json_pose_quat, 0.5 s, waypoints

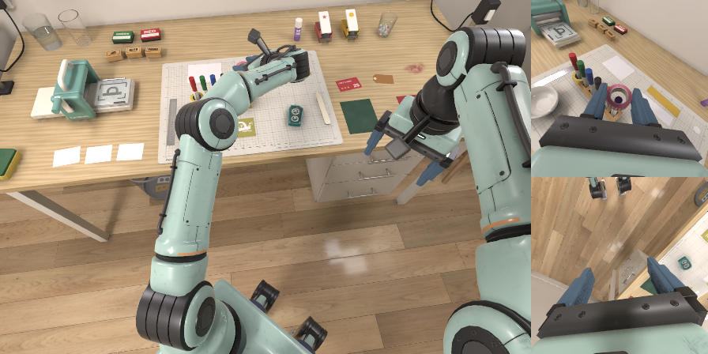R 364 12 1077, 0 0 -100, 0 100 0, 94. L 512 508 920, 10 84 -53, 99 -12 0, 43. Camera 7 39 1528, 36 28 -89, 61 -79 0
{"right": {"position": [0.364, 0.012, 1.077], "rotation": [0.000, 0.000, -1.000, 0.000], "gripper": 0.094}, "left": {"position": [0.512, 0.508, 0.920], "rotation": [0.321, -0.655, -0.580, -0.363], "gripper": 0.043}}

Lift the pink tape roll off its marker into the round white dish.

{"right": {"position": [0.363, 0.012, 1.077]}, "left": {"position": [0.323, 0.541, 0.921], "rotation": [0.322, -0.655, -0.580, -0.362], "gripper": 0.037}}
